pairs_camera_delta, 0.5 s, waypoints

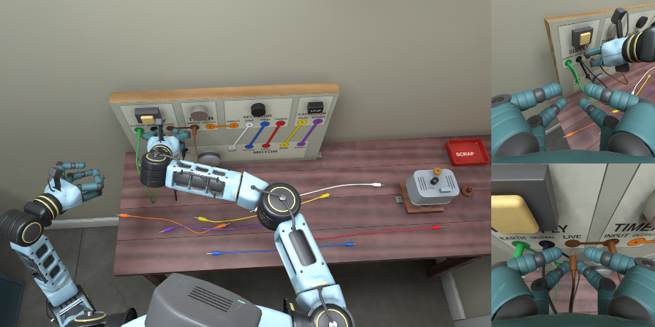R -221 -82 1090, -2 -44 90, 100 -3 1, 25, tips 19 -21 109, 19 21 110, -19 11 132, -19 -11 132. L -386 19 955, 40 -53 75, 89 40 -20, 25, tips 19 20 109, 19 -21 109, -19 -17 131, -19 16 131. Base. Camera 1996, 0 -46 -89

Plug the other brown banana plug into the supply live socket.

R: position x=+0 y=-10 z=+6 rotation rx=-1.2 ry=+0.5 rz=+0.6 grip=+1 thumb thumb_x=+0 thumb_y=+0 thumb_z=+0 index index_x=+0 index_y=+0 index_z=+0 middle middle_x=+0 middle_y=-13 middle_z=-6 ring ring_x=+0 ring_y=+15 ring_z=-7 | L: position x=+0 y=+0 z=+0 rotation rx=+0.0 ry=-0.1 rz=+0.1 grip=-1 thumb thumb_x=+0 thumb_y=-1 thumb_z=-1 index index_x=+0 index_y=+0 index_z=+0 middle middle_x=+0 middle_y=+0 middle_z=+0 ring ring_x=+0 ring_y=+0 ring_z=+0 | base forward=+0 left=+0 turn_left=+0.0
